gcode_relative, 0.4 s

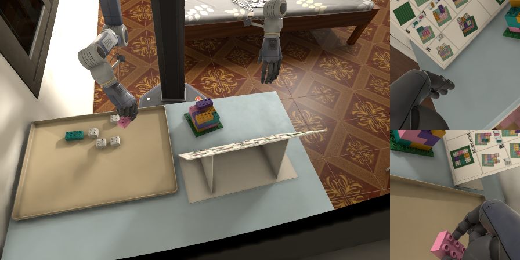R 518 -135 101, 18 -11 -98, 51 86 -1, 13, tips 15 28 124, 15 68 125, 6 45 62, -10 42 56, -22 42 51. L 303 411 132, 0 0 -100, -100 0 0, 96, tips 15 12 123, 21 -106 124, 4 -106 125, -12 -107 122, -28 -104 102. Base. Camera 1063 81 836, -55 4 -84, 2 100 4

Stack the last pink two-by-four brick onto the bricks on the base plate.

T1 G91 G1 X-15.2 Y92.3 Z9.6 A0.1 B0.1 C14.1 S0.3
